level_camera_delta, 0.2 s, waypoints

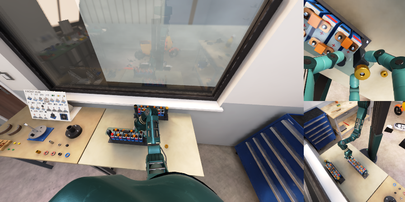R -71 725 372, 1 100 0, 100 0 6, 45, tips 0 -29 152, 25 15 152, -30 17 153. Base. Head 34 46. Camera 1730, 0 72 70, 100 0 0

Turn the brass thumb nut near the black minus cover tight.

R491500507500500500485t500501500i500500500m507496498 B500500500
